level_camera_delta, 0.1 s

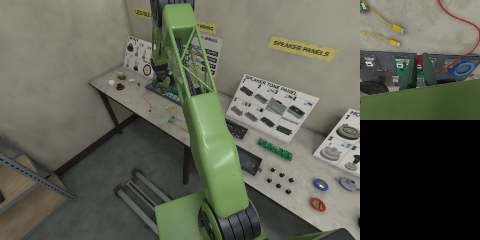R -124 689 905, 3 100 7, -95 0 32, 15. Base. Camera 785, 0 74 68, 100 0 0

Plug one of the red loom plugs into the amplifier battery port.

R509504513514509495485 B500500500
